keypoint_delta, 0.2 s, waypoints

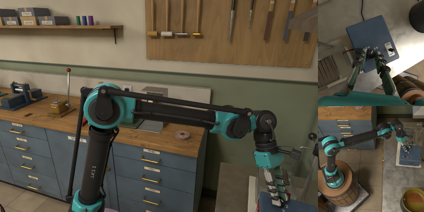R 390 536 512, 24 90 -37, -84 0 -53, 27. Camera 693, 0 38 92, 100 1 0

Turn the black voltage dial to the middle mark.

R493500494489501500539501523
